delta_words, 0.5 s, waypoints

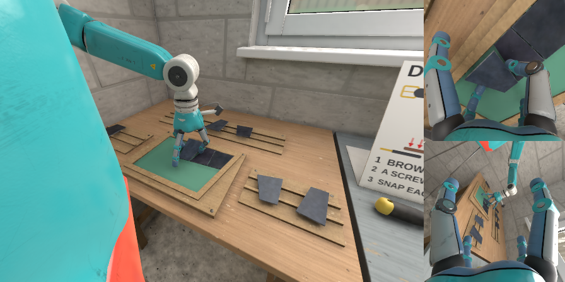R 262 107 -9, -84 7 54, 51 -27 82, 126, tips 0 -73 123, 72 0 123, 0 72 123, -72 0 123. L -61 289 389, 2 100 3, 89 -1 -45, 48, tips 0 31 123, 82 0 119, 0 -31 123, -81 0 119. Base. Head 54 34. Camera 313, 0 57 82, 100 0 0

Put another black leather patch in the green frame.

R right 0 L away 1 tipaway 0 open 10t500505500i501500500m500495500r499500499 B500500500 E498500
